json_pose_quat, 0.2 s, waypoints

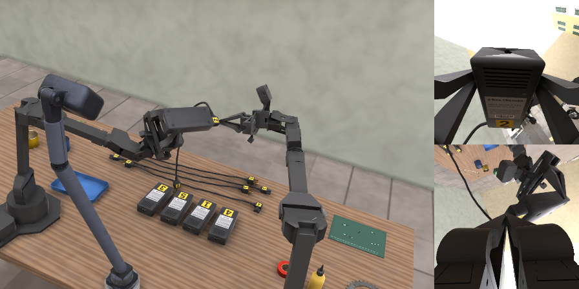R 372 -81 450, -22 96 -18, -95 -17 27, 0. L 242 8 477, 3 -61 79, -46 -71 -53, 65. Camera -580 -531 1072, 75 36 -56, 50 -86 10
{"right": {"position": [0.372, -0.081, 0.450], "rotation": [0.324, -0.530, 0.557, 0.552], "gripper": 0.000}, "left": {"position": [0.242, 0.008, 0.477], "rotation": [0.219, 0.088, -0.309, 0.921], "gripper": 0.065}}

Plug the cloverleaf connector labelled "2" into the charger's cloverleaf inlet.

{"right": {"position": [0.372, -0.081, 0.448], "rotation": [0.326, -0.521, 0.559, 0.556]}, "left": {"rotation": [0.219, 0.087, -0.308, 0.922], "gripper": 0.059}}
